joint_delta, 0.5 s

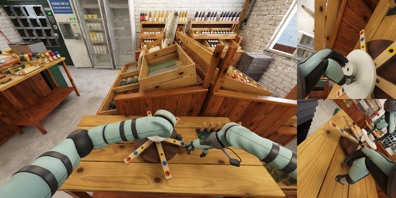R joints 27 68 -34 119 103 -67 -12, 389 -218 891, 0 0 -100, 31 95 0, 42, tips 13 12 105, 17 67 106, 4 67 105. L joints 68 16 -59 100 68 -130 110, 480 -36 960, 10 20 -97, -98 17 -6, 31, tips 9 -16 104, 18 -60 105, 3 -59 106. Torso joints 270. Base. Head 1 32. Camera 134 -1 1411, 79 1 -61, 1 -100 0

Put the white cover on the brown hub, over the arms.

R500500500500500500500501t500500500i500500500m500499500 L498493488490487503499485t502483496i499512497m500506498 B500500500
